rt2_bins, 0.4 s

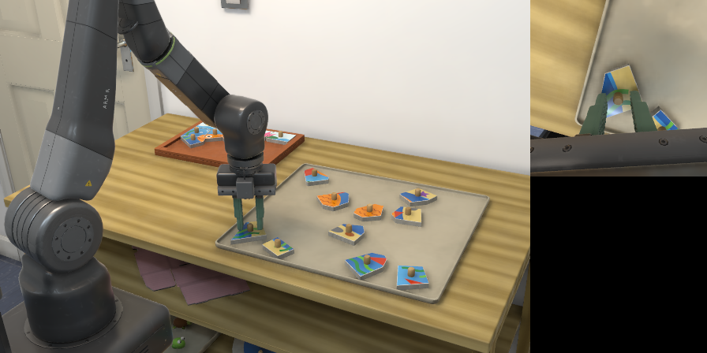R 409 -144 33, 0 0 -100, 45 -89 0, 28. Base. Camera -525 -791 683, 76 49 -44, 52 -85 -5

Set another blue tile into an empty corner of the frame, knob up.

0 128 128 126 128 128 128 238 128 128 128
